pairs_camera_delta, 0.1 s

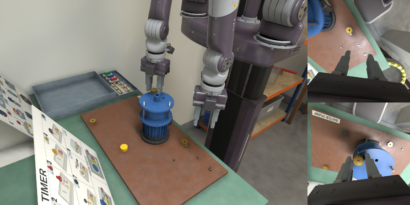R 2 -52 843, -3 82 57, 88 29 -37, 34. L 167 64 732, -4 82 57, 98 13 -12, 44. Base. Camera 639, 3 -82 -57

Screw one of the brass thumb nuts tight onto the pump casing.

R: position x=+0 y=+0 z=+0 rotation rx=+0.9 ry=-21.7 rz=-15.1 | L: position x=+0 y=+0 z=+0 | base forward=+0 left=+0 turn_left=+0.0
